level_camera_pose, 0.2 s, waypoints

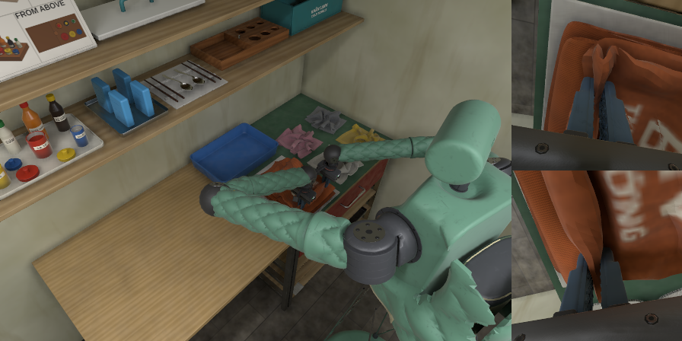R 350 1372 1283, -4 100 3, -71 -5 70, 9. L 218 1370 1143, -2 100 3, -71 -4 70, 7. Base. Camera 1440, 0 71 71, 100 0 0
R588843571496600503429495570009 L555842536498600503429496570007 B500500500

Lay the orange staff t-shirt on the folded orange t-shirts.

R588844571496600503429495570006 L554843536497600504429496570004
